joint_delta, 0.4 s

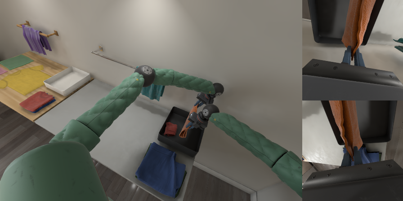R joints 100 24 -108 96 -69 60 47, 768 77 250, -10 32 -94, 29 -89 -34, 9. L joints 99 17 -115 61 -82 92 -121, 983 147 252, -10 33 -94, -29 89 34, 11. Torso joints 732. Base. Camera 159 -78 1011, 55 46 -70, 70 -71 9

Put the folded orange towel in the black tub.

R494497498498496493504496 L495503498503496495500497 B500500500
